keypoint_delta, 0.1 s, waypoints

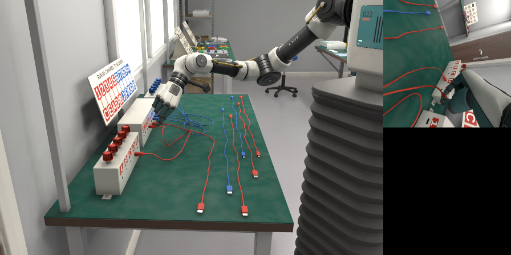R -116 395 1124, -54 84 2, -2 1 -100, 0, tips 16 37 124, 16 59 126, 7 45 62, -10 43 56, -22 42 51. Base. Camera 507, 0 35 94, 100 1 0

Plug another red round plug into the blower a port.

R498500498500500504500500496t502511496i502488496m500500500r500500500l501499501 B563602500
